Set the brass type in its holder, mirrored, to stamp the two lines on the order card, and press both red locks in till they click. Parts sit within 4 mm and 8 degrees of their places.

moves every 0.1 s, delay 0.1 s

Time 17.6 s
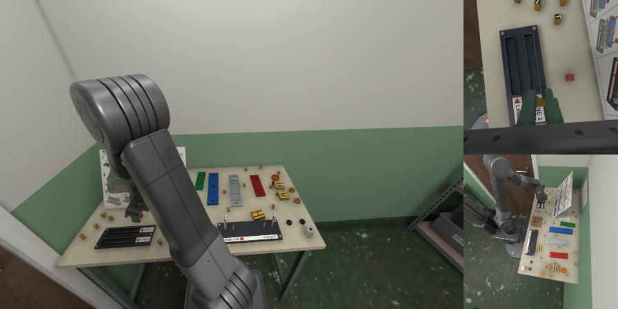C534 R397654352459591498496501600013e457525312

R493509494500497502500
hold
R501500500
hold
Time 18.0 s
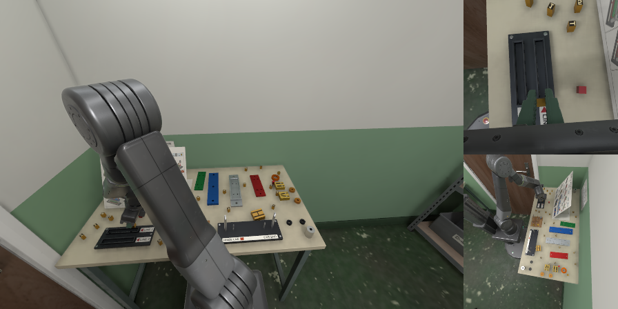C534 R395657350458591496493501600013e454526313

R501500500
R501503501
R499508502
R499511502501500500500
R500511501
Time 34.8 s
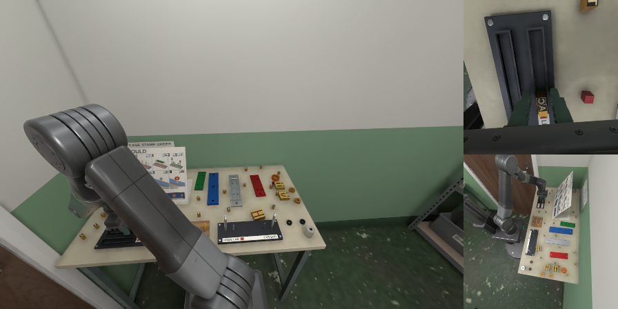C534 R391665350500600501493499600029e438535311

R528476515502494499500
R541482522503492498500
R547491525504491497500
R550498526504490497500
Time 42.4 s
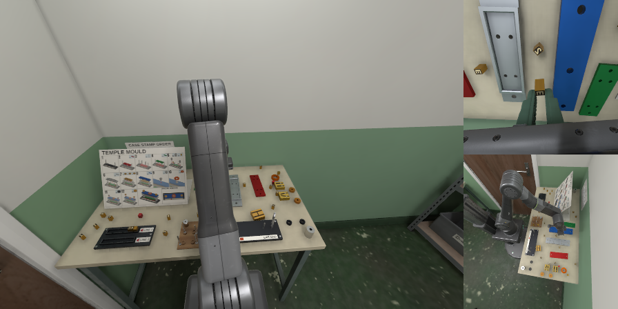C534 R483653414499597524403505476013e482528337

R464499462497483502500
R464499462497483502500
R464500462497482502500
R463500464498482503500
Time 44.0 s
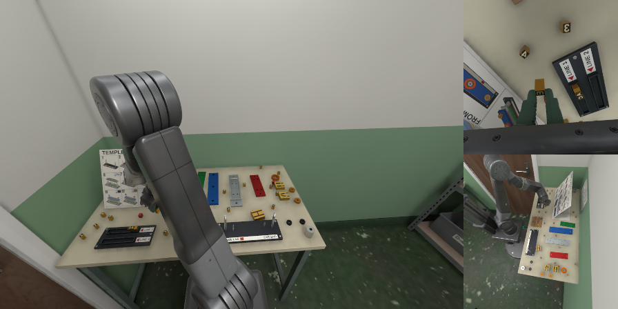C534 R409653363468595504474495404013e461524313

R454499476503483505500
R456501477503484506500
R459504478503485506500
R468507483502487505500
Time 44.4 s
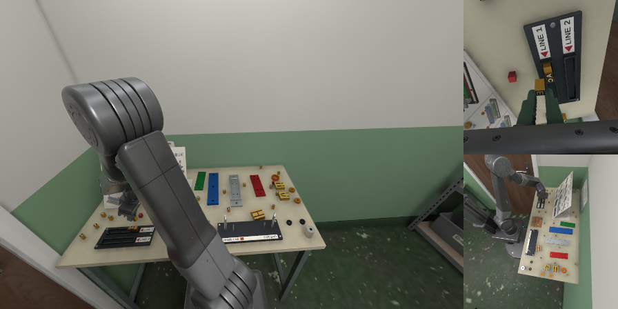C534 R390654353461592499498498400013e453526311

R481510490501492503500
R492509497501496502500
R497505499
hold
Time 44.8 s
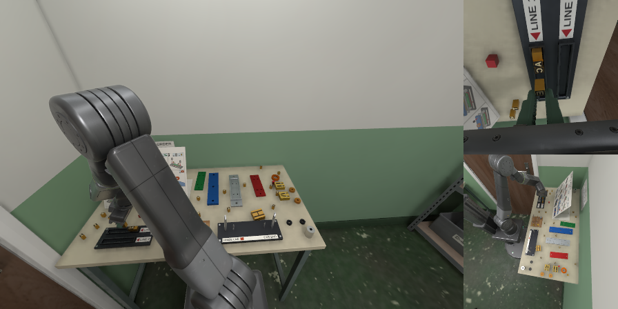C534 R385657350458591497507500400013e449529312

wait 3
R502499500
R503499501
hold
hold
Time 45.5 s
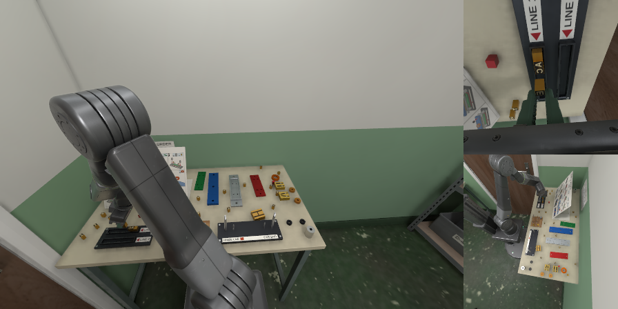C534 R385657351458591497507500400013e449529313

hold
R500505498
R499511498
R500512499
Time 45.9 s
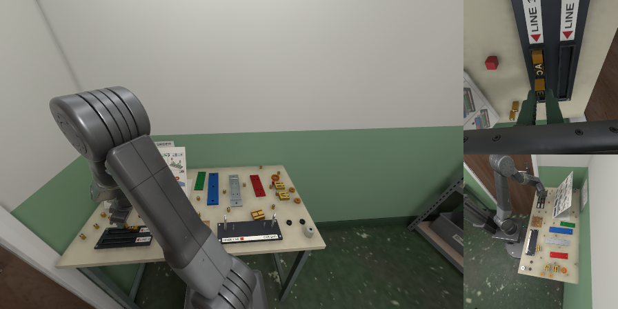C534 R385660350458591497507500400013e447530313

R501509500500499501500
R501507499
R501506499
R502506500
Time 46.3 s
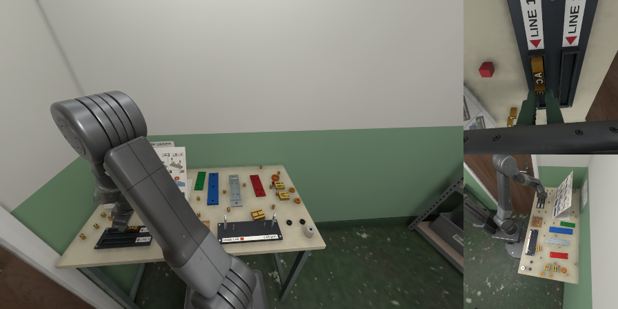C534 R385664350457590497508500400013e445532315

R503505500
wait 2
R501500500
hold
R501500500500500500516
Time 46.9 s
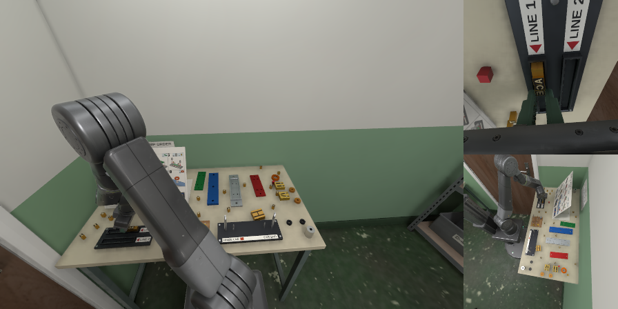C534 R385665350457590497507500400013e444532316

hold
hold
hold
R501497499
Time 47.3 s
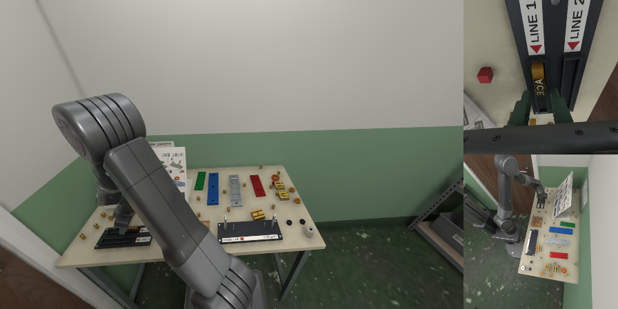C534 R385665350457590497507500400029e444532316

R500489500500500499500
R496481502500500497500
R484478509501501492500
R472481516501501486500
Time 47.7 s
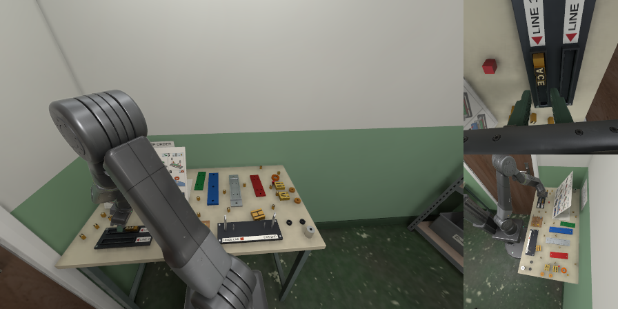C534 R382659352463593497507500400029e445531313

R463490521501501483500
R461498523502501482500
R463503522502501483500
R467505519501501486500
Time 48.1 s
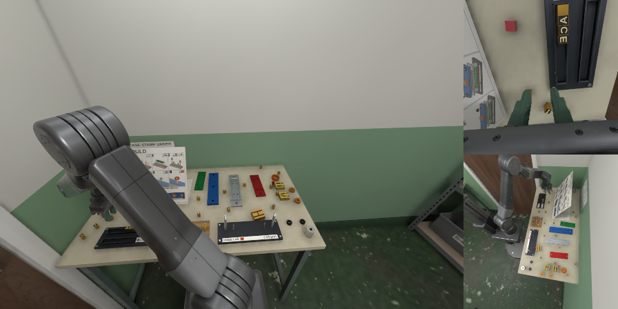C534 R366657361489599499506500400029e431542316

R476506514501501490500
R486505508501500493500
R494503503
hold
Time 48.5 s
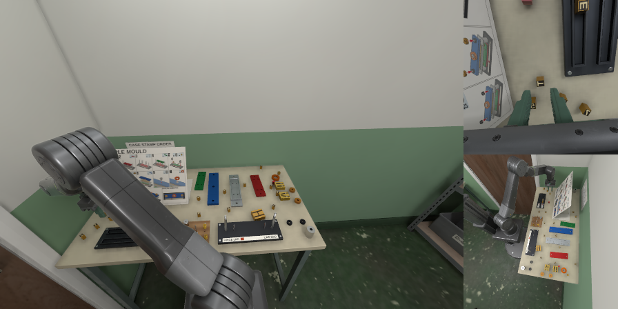C534 R359660366500600500505500400029e422551319

R501499500
hold
R501500499
R502506499500500500500
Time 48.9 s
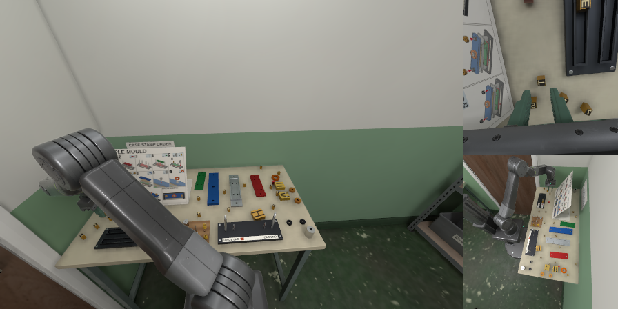C534 R358660366500600500505500400029e422551319

R503512499
R503515499500499500500
R503516499
R502514499
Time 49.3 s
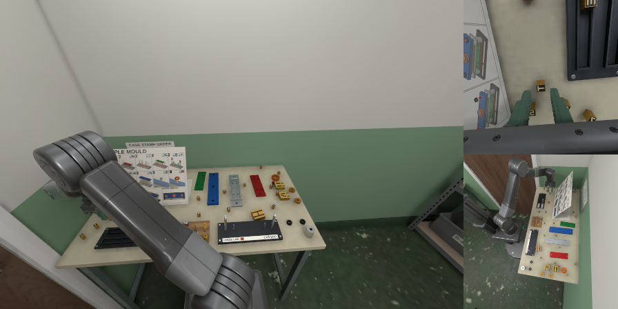C534 R359666365500600500506500400029e420554320

R501509499
R501503499
hold
hold
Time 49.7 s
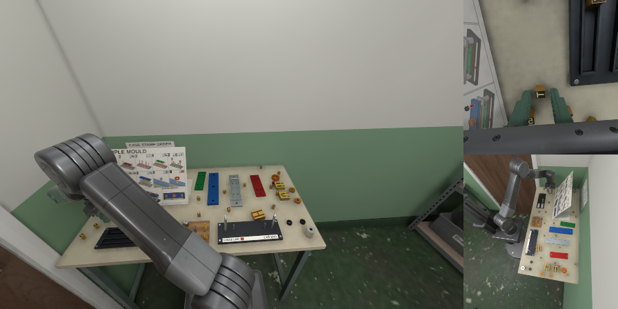C534 R359669366500600500506500400029e419555320

R501499500500500500472
hold
hold
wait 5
R501494499
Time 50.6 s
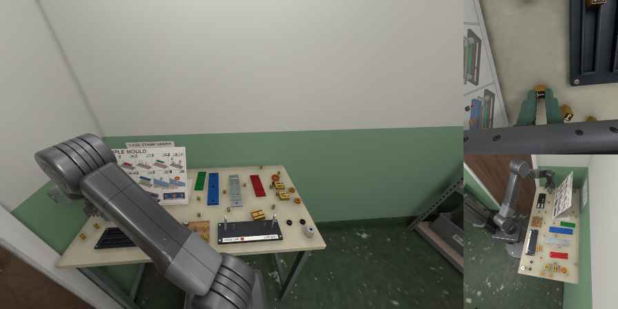C534 R359669366500600500506500400013e419555320

R502484499
R507473495
R516464490
R528468482
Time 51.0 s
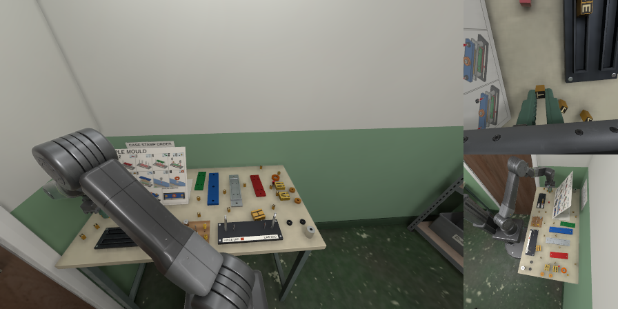C534 R363659363500600500506500400013e425548317

R539480476
R543494474
R540503475
R530509481499499499500
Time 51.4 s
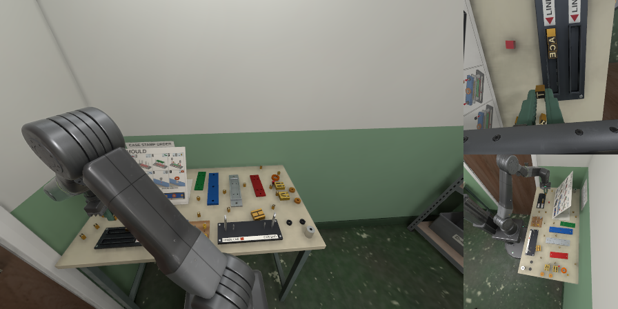C534 R379654353500600500506500400013e436536311

R518512489
R508510495
R503505498
hold
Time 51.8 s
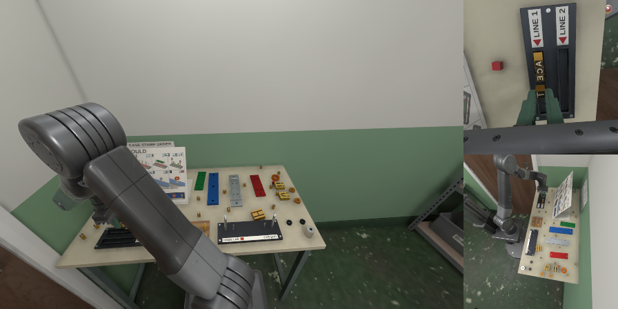C534 R384659350501600500507500400013e437535310

hold
R501506500501500501500
R500512499
R500513499
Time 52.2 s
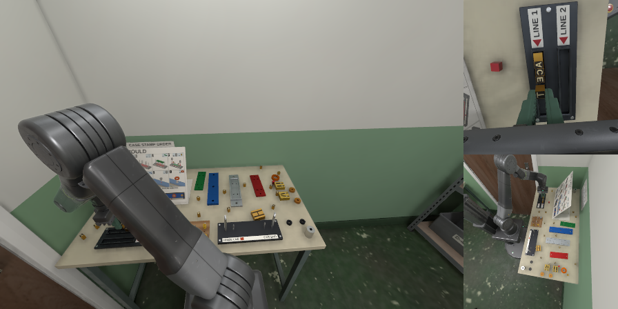C534 R384661350500600500507500400013e435536310

R501510500
R503508500
R503507500
R502504500
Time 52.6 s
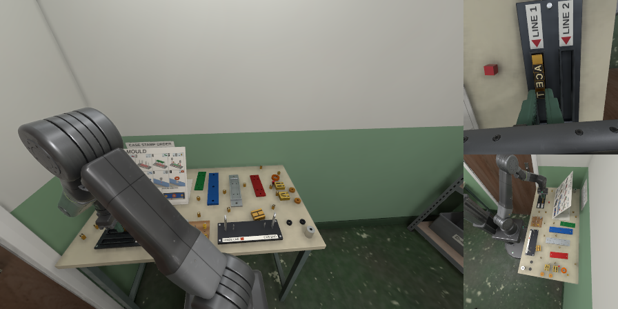C534 R384666350500600500507500400013e433538311

hold
hold
R501499500500500500516
hold
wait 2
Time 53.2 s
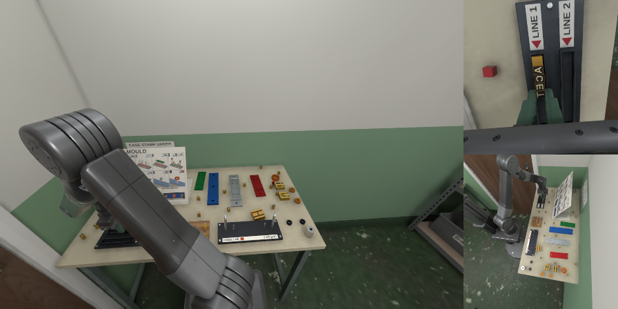C534 R384666350500600500507500400027e433538312

R501498499
R501489500
R504479502501502500500
R514471509502506501500
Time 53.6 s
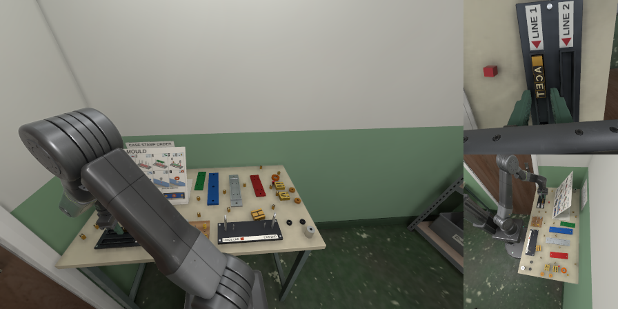C534 R384663350500600500507500400029e436536311

R526470516503510500500
R536478524504513500500
R542490528504514500500
R545497530504513500500
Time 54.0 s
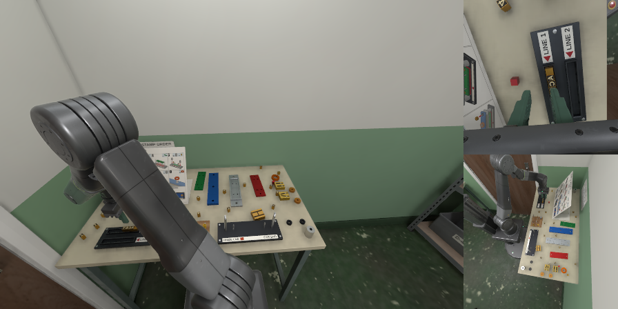C534 R396653358500600505491505401029e447529312

R546499530504513500500
R546500530505514501500
R546499530505514501500
R546499529504513501500
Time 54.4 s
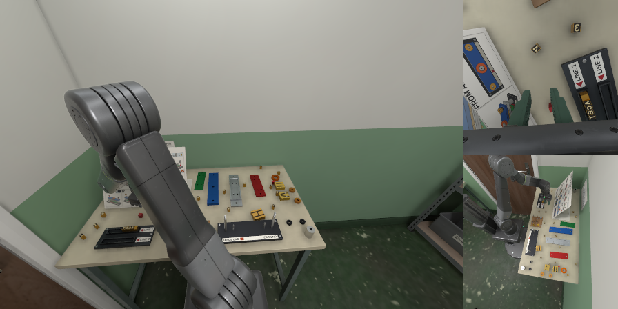C534 R416652372500599511471511405029e456526316

R546499529504513501500
R546499530505513501500
R545499530505513501500
R545499530505513501500
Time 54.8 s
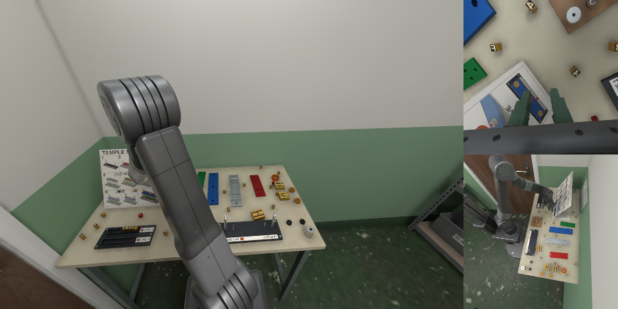C534 R435652385501598517452516414029e464525321

R546499530505513502500
R546500530504513502500
R545499530504513502500
R545499530505513502500
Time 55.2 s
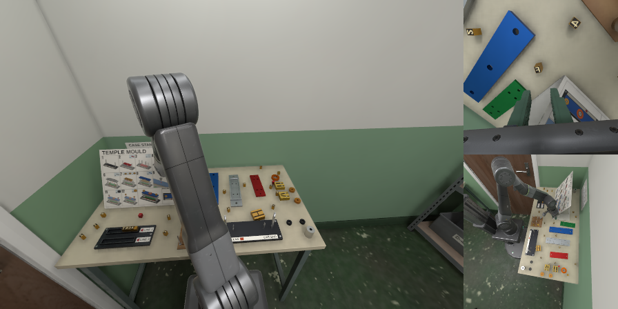C534 R455652398502597523436519426029e471526327

R546499529505513503500
R546499529505513503500
R545499530505513503500
R545499530505513503500
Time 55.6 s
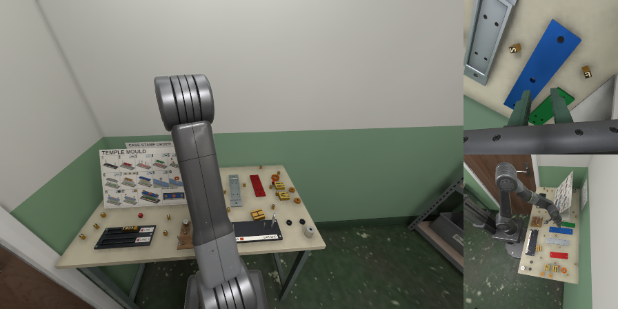C534 R475652411503596529422520441029e479527334

R545499530505513503500
R545499529505513503500
R545499529505513504500
R545498529505512504500
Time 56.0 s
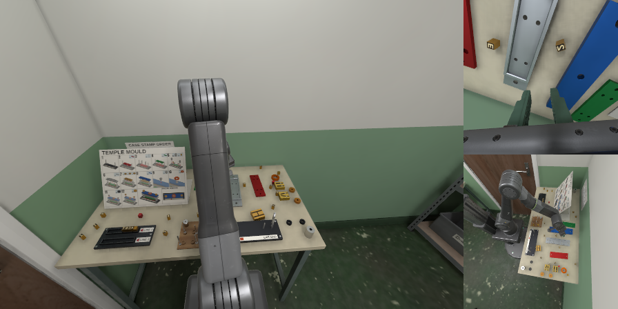C534 R494652424504594535411519459029e487531341

R545498529505512504500
R545498529505513504500
R545499529505513505500
R544499530505512505500
